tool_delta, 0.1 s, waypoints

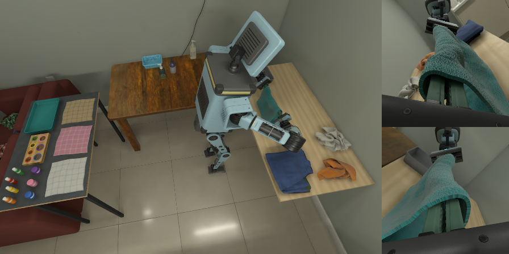R 610 1218 941, -15 4 99, 58 -80 12, 4. L 578 1222 1133, 16 4 -99, -61 79 -6, 5. Base. Camera 2207, -3 83 55, 100 4 0

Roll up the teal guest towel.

R502458501502498516496 L503542500498498484495 B500500500
